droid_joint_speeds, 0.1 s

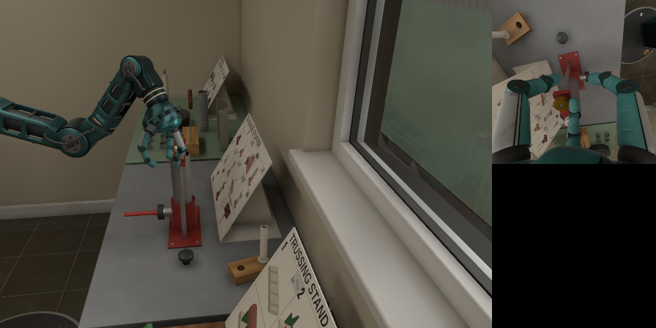R joints 29 66 78 -21 -106 -161, 564 -305 294, 1 0 -100, -50 87 -1, 49, tips 0 -34 152, 30 17 152, -26 15 151. Torso joints 628. Base. Camera 329 -1261 766, 40 80 -45, 90 -44 1

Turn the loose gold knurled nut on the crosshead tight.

[-0.06, 0.23, -0.62, 0.00, 0.34, 0.18, 0.65, 0.000, 0.000, 0.000, 0.000, 0.000, 0.000, 0.000, 0.000, 0.000, 0.000, 0.000, 0.000, 0.00]
